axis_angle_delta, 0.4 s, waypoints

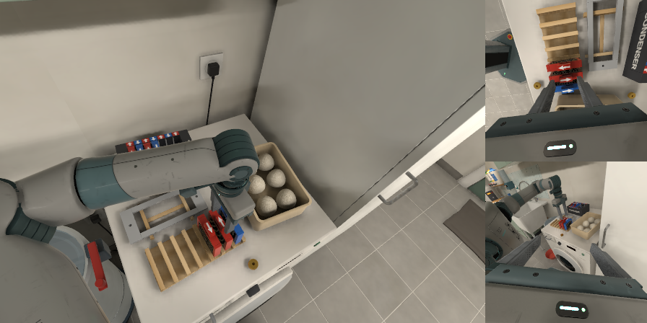R 362 -314 341, 23 87 -43, 85 -40 -34, 128. L 494 219 124, 1 0 -100, 86 51 1, 56. Base. Camera 241 261 701, 59 -14 -79, -4 -99 14

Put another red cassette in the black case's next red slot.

right rotation: -0.62 -0.78 0.00 0.1
left position: -0.1 0.1 -2.9; rotation: -0.48 0.88 -0.03 0.5
base: 0.0 0.0 0.0
